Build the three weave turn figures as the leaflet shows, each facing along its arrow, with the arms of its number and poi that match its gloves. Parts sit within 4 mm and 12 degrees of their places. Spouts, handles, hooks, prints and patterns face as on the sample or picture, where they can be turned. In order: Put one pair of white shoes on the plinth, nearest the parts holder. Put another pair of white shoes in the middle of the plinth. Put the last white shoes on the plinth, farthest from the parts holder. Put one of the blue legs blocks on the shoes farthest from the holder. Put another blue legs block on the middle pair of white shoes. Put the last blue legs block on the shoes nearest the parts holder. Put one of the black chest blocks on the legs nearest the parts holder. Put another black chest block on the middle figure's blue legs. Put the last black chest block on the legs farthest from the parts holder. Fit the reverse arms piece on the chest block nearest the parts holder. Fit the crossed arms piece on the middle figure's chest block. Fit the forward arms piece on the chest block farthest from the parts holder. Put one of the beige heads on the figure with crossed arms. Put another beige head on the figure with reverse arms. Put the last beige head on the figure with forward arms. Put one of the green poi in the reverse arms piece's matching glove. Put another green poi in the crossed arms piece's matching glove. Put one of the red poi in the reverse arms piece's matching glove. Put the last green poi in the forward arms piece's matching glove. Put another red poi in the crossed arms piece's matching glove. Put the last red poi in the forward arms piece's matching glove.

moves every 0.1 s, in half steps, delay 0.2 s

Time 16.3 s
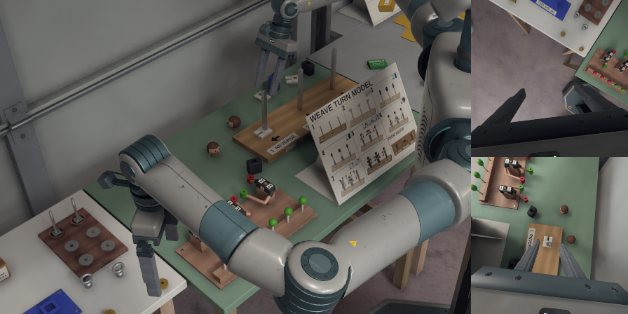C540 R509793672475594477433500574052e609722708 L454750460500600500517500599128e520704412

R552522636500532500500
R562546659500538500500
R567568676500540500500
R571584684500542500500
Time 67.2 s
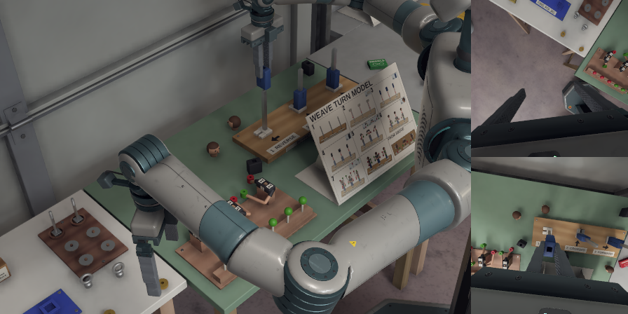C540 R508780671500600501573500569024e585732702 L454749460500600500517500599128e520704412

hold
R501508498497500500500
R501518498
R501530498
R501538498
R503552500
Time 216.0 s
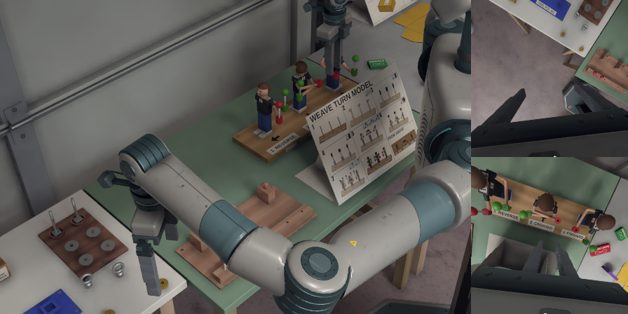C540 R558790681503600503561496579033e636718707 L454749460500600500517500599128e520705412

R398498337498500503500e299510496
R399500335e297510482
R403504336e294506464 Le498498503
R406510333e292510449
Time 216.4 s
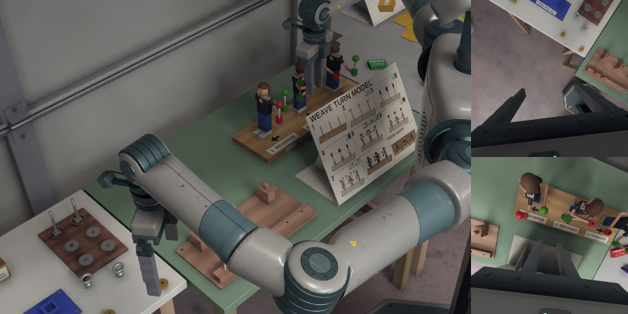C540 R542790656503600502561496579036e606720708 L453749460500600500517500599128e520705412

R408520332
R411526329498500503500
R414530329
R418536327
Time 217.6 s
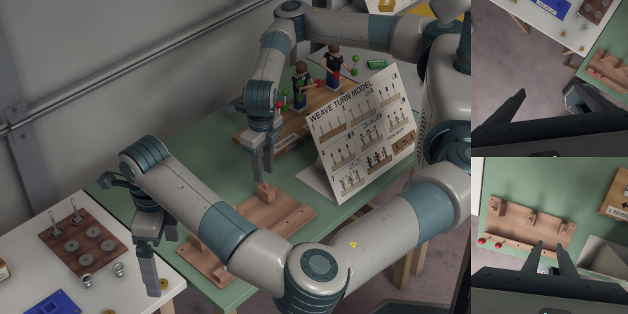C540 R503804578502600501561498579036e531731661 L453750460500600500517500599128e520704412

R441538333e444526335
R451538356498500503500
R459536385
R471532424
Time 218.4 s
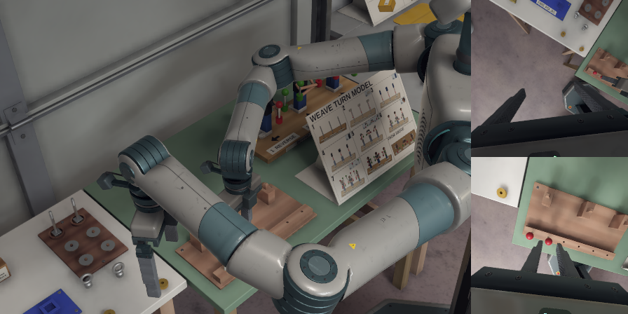C540 R489816537501600500561499579036e515740618 L453750460500600500517500599128e520704412

hold
hold
hold
hold
R502498504
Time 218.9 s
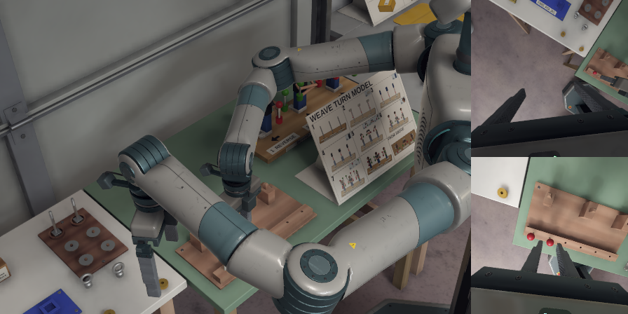C540 R488817537500600500561500579036e515741618 L453750460500600500517500599128e520704412

R502498507
hold
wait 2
R503512502
R503526502
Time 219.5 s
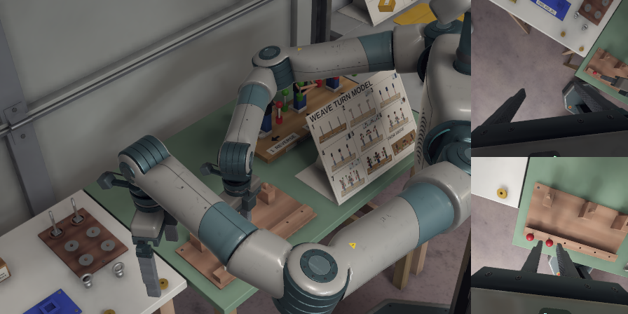C540 R488817538500600500561500579036e515741618 L453749460500600500517500599128e520704412

R503540502
R503544502
R504538501
R503528502
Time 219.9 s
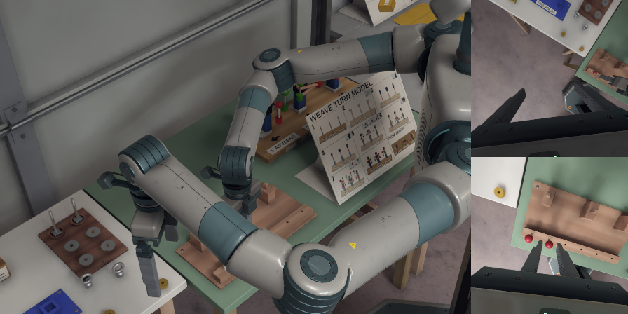C540 R488821538500600500561500579036e516742618 L453750460500600500517500599128e520704412

R502516501
hold
hold
R504498501502500501476
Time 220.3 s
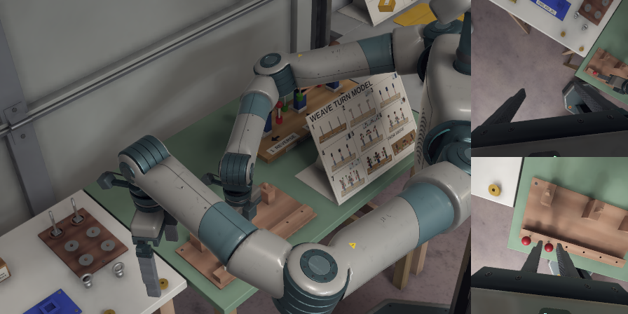C540 R488826538500600500561500579036e516746618 L453749460500600500517500599128e520704412

hold
hold
R502498501
hold
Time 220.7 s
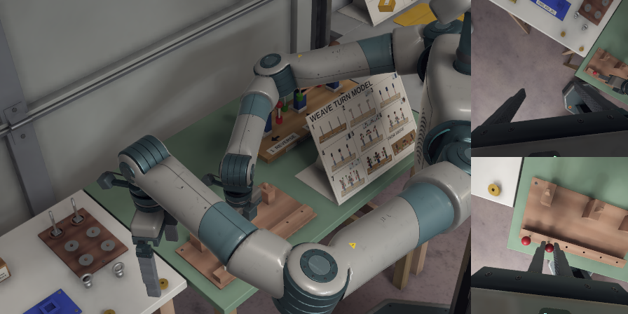C540 R489826538500600500561500579020e516746617 L453750460500600500517500599128e520704412

hold
R502494501
R502486501
R502466501
R503440502
R505406507
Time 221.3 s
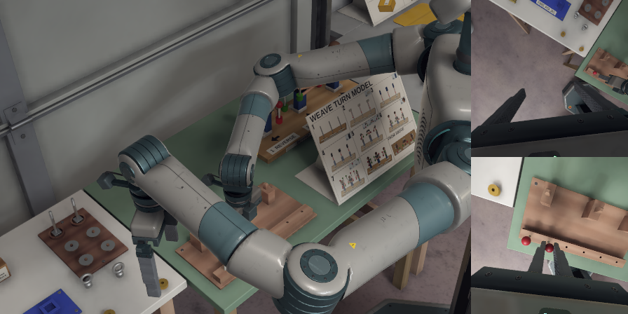C540 R489825538500600501561499579020e516745617 L453750460500600500517500599128e520704412

R507378513
R517360537498500499500
R527354562
R543366600
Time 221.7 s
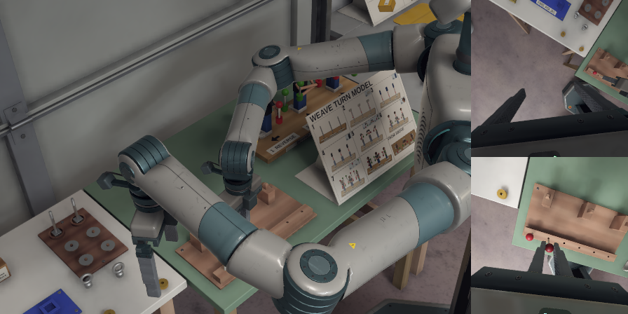C540 R489811539499600500561500579020e515736621 L453750460500600500517500599128e520704412

R555386630
R563418655
R570448669e565468656
R571472674e581482664
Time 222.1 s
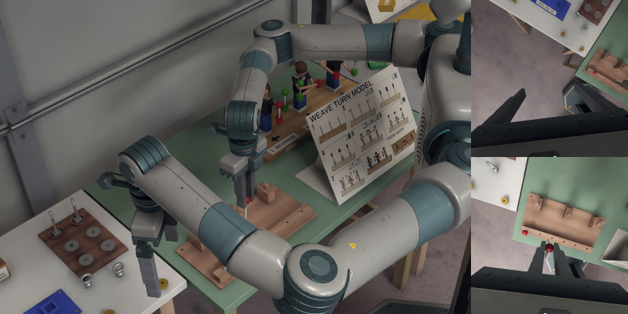C540 R495791554499600500561501579020e519725639 L453750460500600500517500599128e520704412

R574488677501500496500e595494660
R574496677e609498658
R574500677
R574502677500500497500
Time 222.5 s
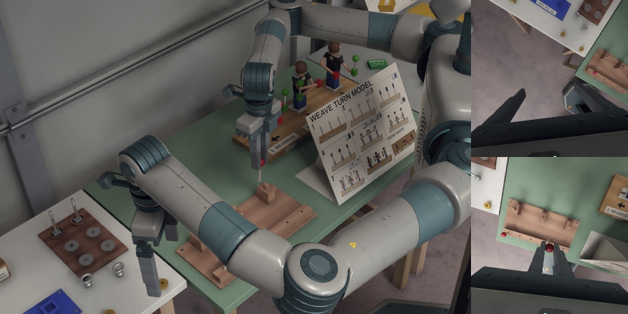C540 R504786577499600499561501579020e528723659 L454750460500600500517500599128e520705412

R574500677
R574500677500500497500
R574500677
R572500675e677488602
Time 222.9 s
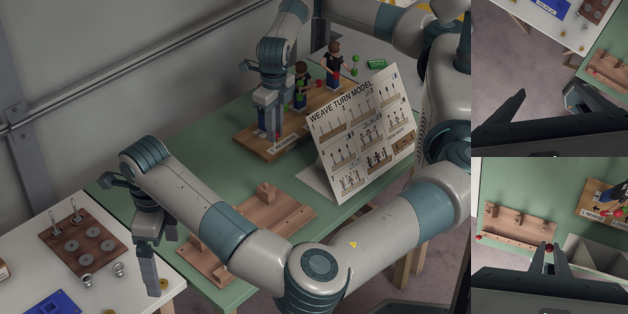C540 R516786608501600499561501579020e555723688 L454749460500600500517500599128e520704412

R574498674
R572498673501500498500
R572498673
R572500673
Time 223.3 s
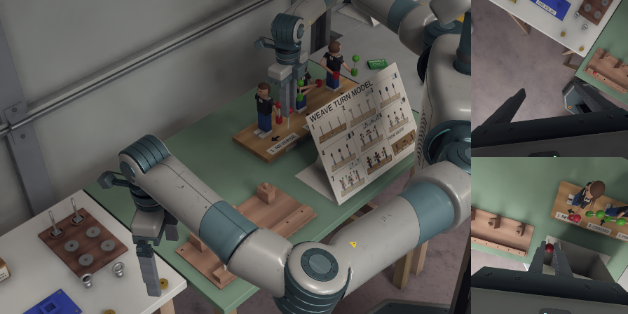C540 R527786635501600498561500579020e584722703 L454750460500600500517500599128e520705412

R574500674500500497500e668488527
R574500674
R572498673
R570498669
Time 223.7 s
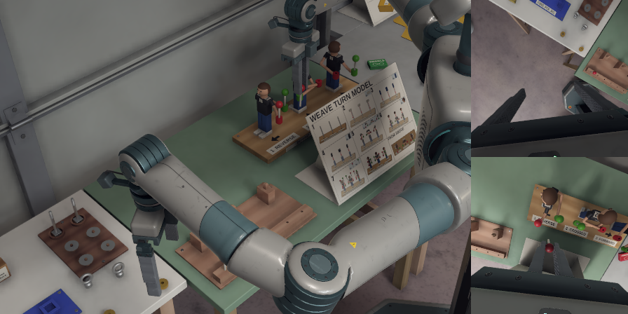C540 R538786662502600498561500579020e612720708 L454749460500600500517500599128e520705412

R568498662
R558500639
R548502613
R533510575
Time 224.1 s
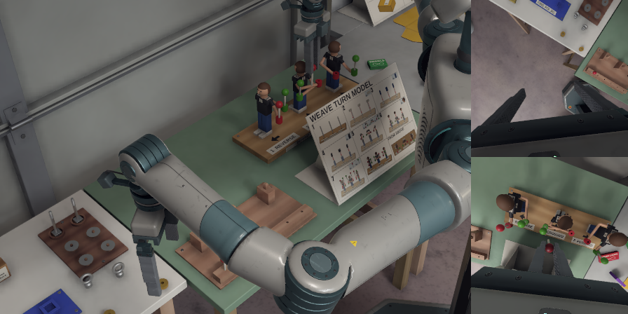C540 R547786685503600497561501579020e628719708 L454749460500600500517500599128e520704412

R521516545
R509518520501500498500
R507514508
R503508502
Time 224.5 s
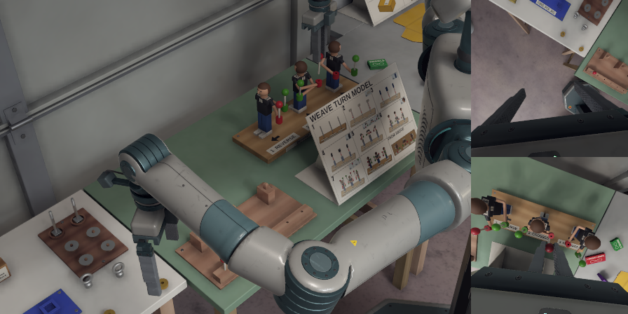C540 R553788701503600498561500579020e637718707 L454749461500600500517500599128e520704412

hold
hold
hold
hold
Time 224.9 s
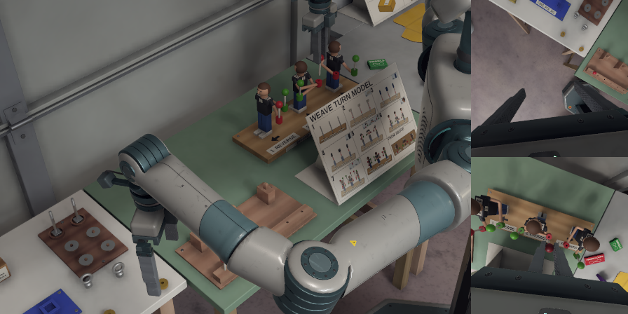C540 R554790702504600498561499579020e637718707 L454749461500600500517500599128e520704412

hold
R501498496
R501498493
hold
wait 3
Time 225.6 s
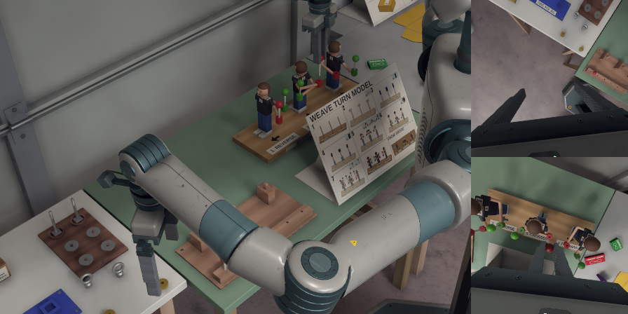C540 R554790701504600498561499579020e636718707 L454749460500600500517500599128e520704412

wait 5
R503496500502500501500
R503494500503500502500
R501492498503500505500
R501490498504500508500
R501492498504500508500
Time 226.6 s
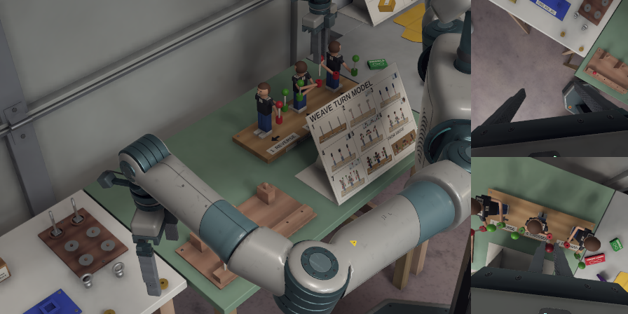C540 R554790701503600499561499579020e637718707 L454749460500600500517500599128e520704412

R501492498
hold
R501496498502500501500
hold
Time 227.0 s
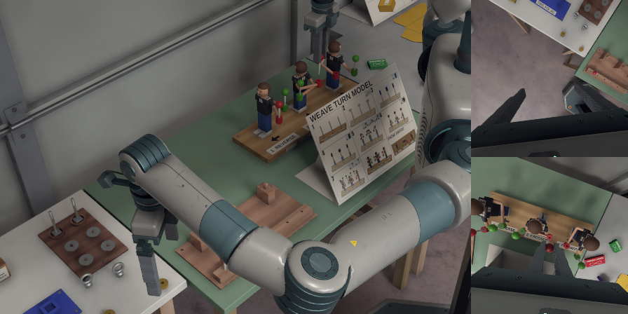C540 R554789701499600501561500579020e639717707 L454749460500600500517500599128e520704412

hold
hold
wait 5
R500510500504500495500
R500520500506500492500
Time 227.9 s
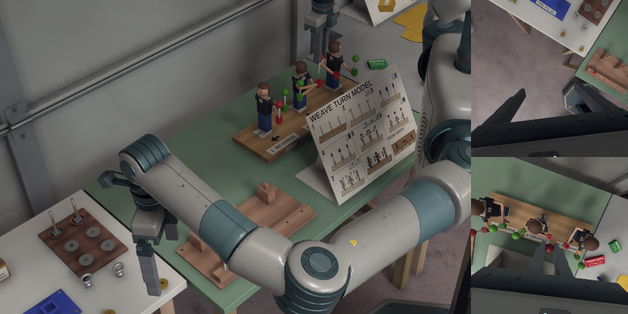C540 R554788701499600501561500579020e639717707 L454749460500600500517500599128e520704412

R500530500506500492500
R500532500505500494500
R503528500
R503522500
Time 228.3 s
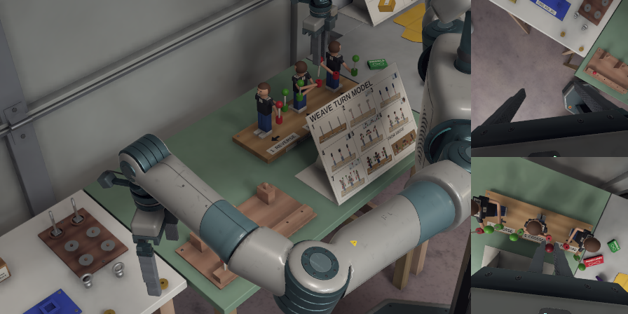C540 R553792701503600504561495579020e636718707 L453749460500600500517500599128e520704412

R501516498
R501516498
R501518498
R501520498
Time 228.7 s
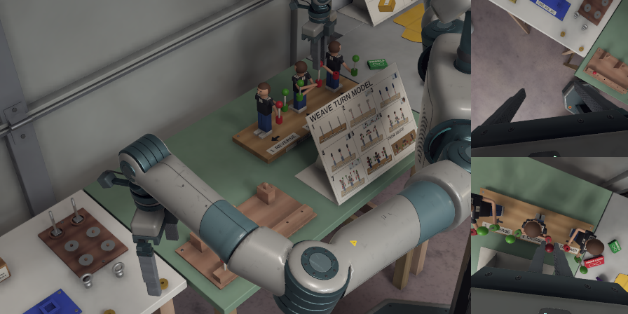C540 R553796701503600504561494579020e635718708 L454749460500600500517500599128e520704412

R500518500
R502514501
hold
hold
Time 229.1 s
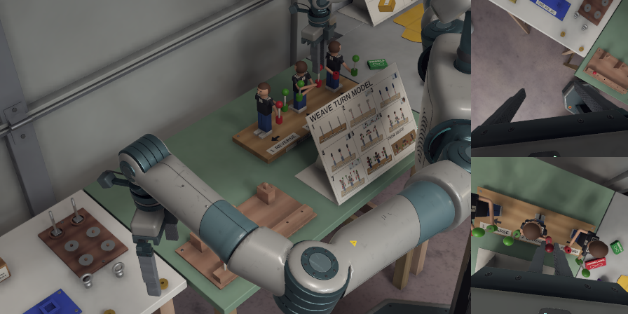C540 R553799701504600504561494579020e635718708 L454749460500600500517500599128e520704412

hold
R502498497
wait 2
R501498498498500499513
hold
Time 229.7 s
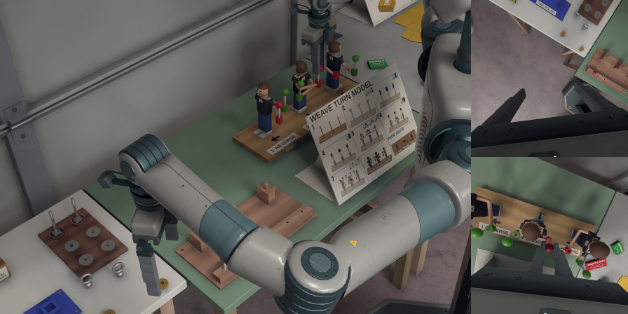C540 R553800701503600504561494579020e635719708 L454749460500600500517500599128e520704412

hold
hold
hold
hold
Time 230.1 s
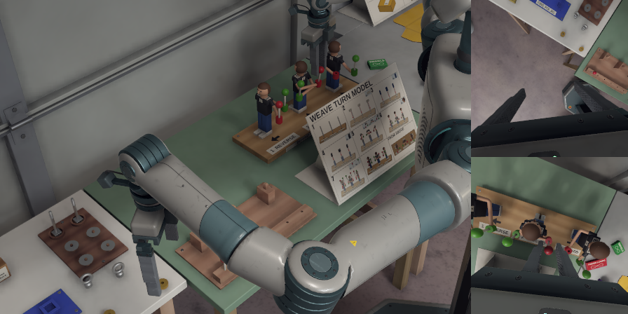C540 R553800701504600504561495579033e634719708 L454749460500600500517500599128e520704412

R501490498
R501476498
R501448498
R501420496
R495404483
R489404466
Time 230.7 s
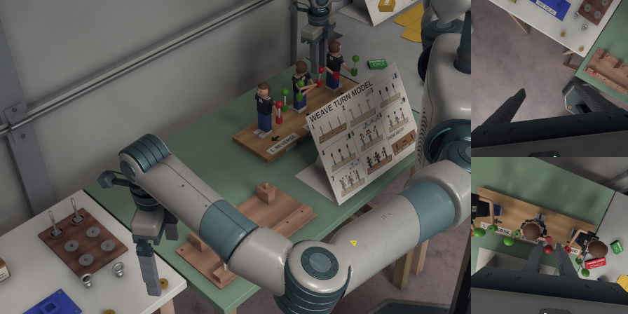C540 R553797701504600504561495579033e635718708 L454749461500600500517500599128e520704412

R474428433
R460454399500500500500
R445478367
R435490344499500502500e377506504 Le498502503
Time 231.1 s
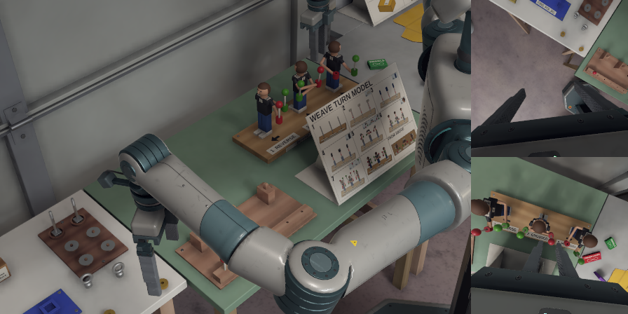C540 R551783697504600504561495579033e633718708 L454749460500600500517500599128e520704412

R428496330
R428498325499500502503
R427498322
R427498319497500500500e315504465
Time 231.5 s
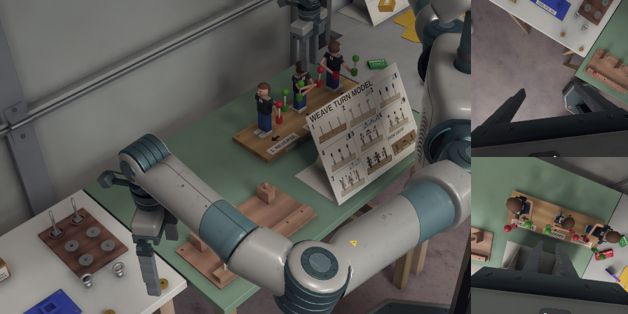C540 R542781675503600504561495579033e617719709 L453749460500600500517500599128e520705412

R427500319
R427500319496500502500
R426506321
R426514321e319512407
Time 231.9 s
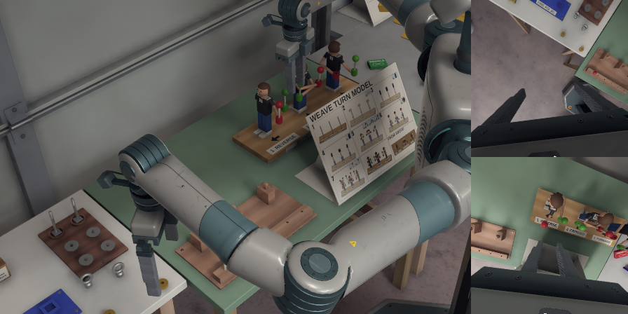C540 R528781644503600503561495579036e581720702 L453749460500600500517500599128e520705412

R426528321e324518390
R427538322498500503500e337522380
R426546321
R427554322
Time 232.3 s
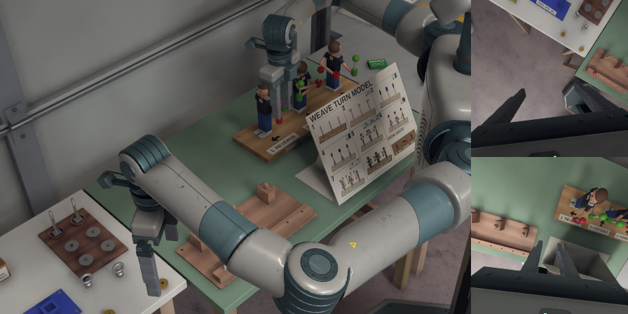C540 R516783616503600503561496579036e553722686 L453749460500600500517500599128e520705412

R427558322
R427558322498498503500
R424558322
R424558322
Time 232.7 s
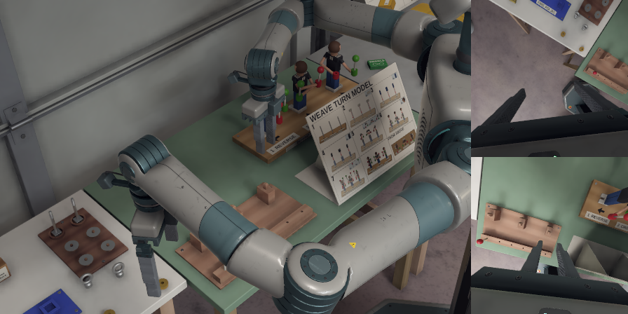C540 R504792588502600502561497579036e531728663 L453750460500600500517500599128e520705412

R423560324496500505500
R425560325e439534323
R427558329
R430558337
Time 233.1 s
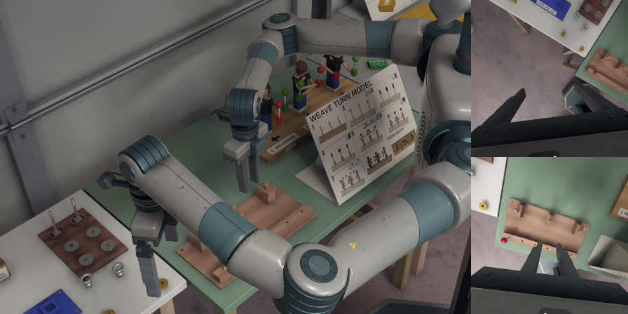C540 R492801560502600502561498579036e519734636 L453750460500600500517500599128e520705412

R440558360
R450554389
R466546427
R480538458
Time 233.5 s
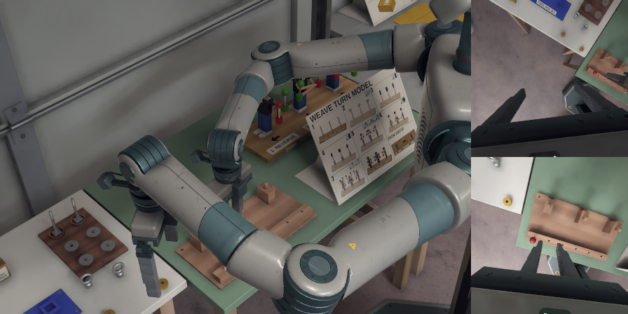C540 R482810535502600501561498579036e514739610 L453750460500600500517500599128e520705412

R490526484498500503500
hold
R499506502
hold
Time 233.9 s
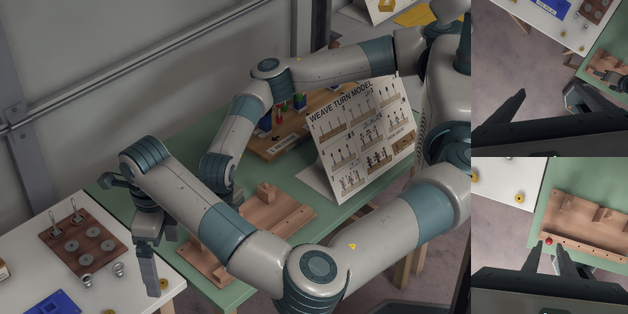C540 R478816527501600501561499579036e514741604 L453749460500600500517500599128e520704412

hold
hold
hold
hold
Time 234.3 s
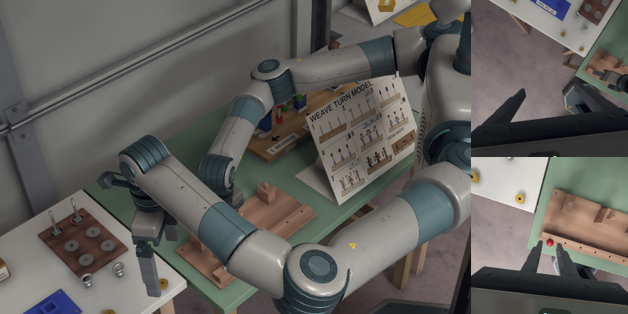C540 R478817527500600500561500579036e514742604 L453750460500600500517500599128e520704412

hold
R503498502
R503498505
hold
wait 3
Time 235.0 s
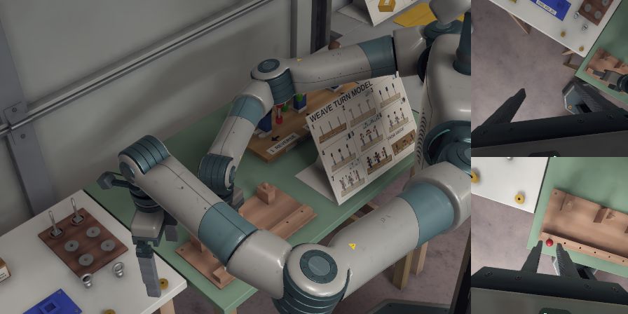C540 R478817528500600500561500579036e514742605 L453750460500600500517500599128e520705412

R503512502
R502526504
R502540504
R503542502
R502536501
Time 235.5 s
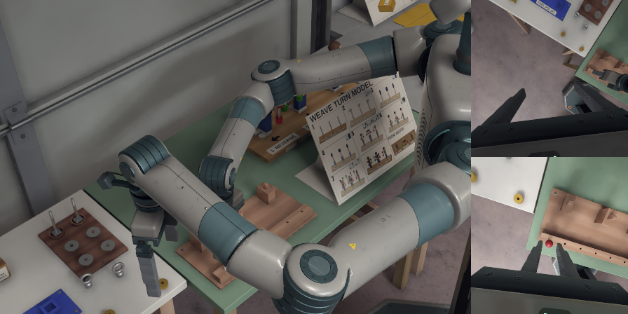C540 R478820528500600500561500579036e515744604 L454749460500600500517500599128e520705412

R503526500
R502516501
hold
hold
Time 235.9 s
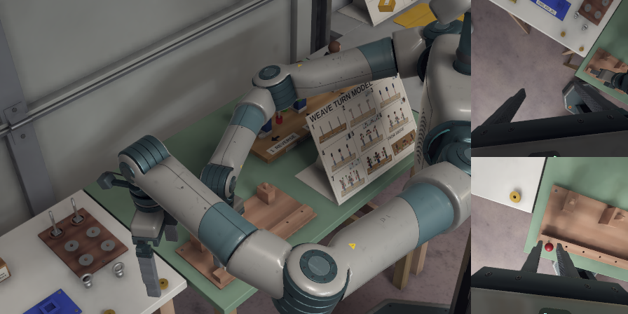C540 R478825528500600500561500579036e515746604 L453750460500600500517500599128e520705412

R503498502499500502476
hold
hold
R502498501500500500500
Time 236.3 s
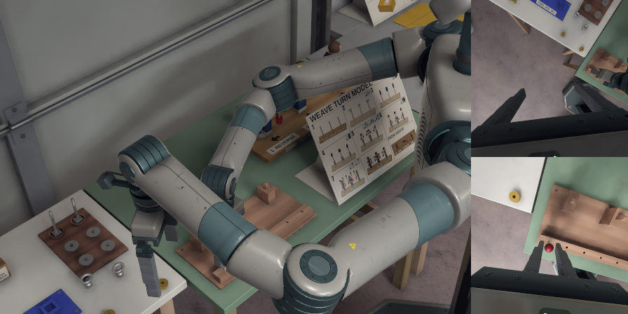C540 R478826528500600500561500579021e515747604 L453750460500600500517500599128e520705412

hold
hold
hold
R503492500
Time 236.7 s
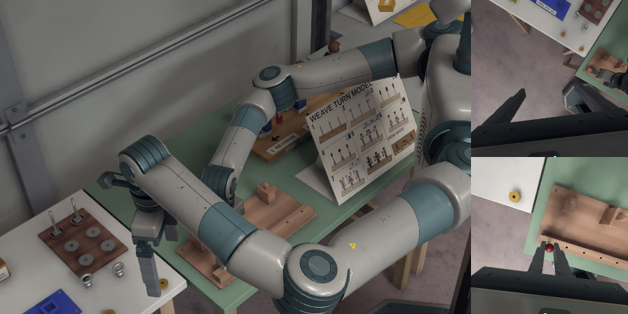C540 R478826528500600500561500579020e515747604 L453749460500600500517500599128e520705412

R503484500
R503464500
R503440502
R505408507
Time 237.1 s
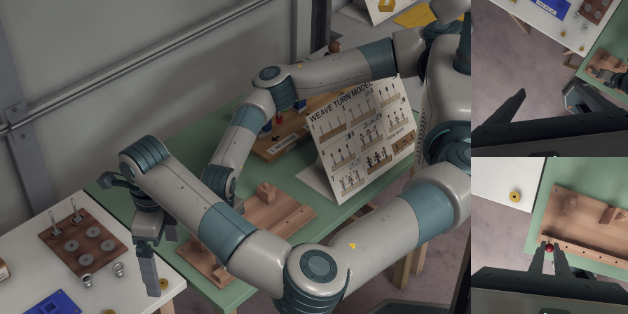C540 R478824528500600500561500579020e515746604 L453750460500600500517500599128e520705412

R509380515
R520358536500502500500
R531348561500506500500
R549350595500508497500
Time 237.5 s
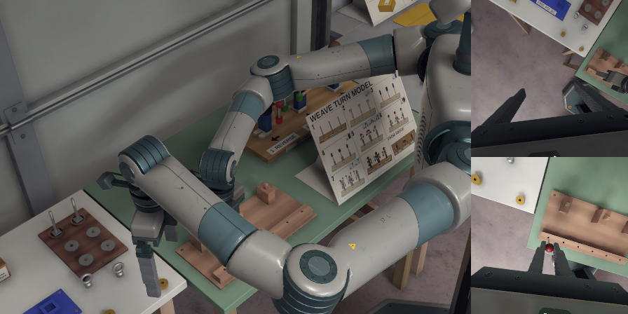C540 R478811529499600500561501579020e514740606 L453750460500600500517500599128e520705412

R566360626500510497500
R577384651501512496500
R584412664501514496500
R586446668502514497500
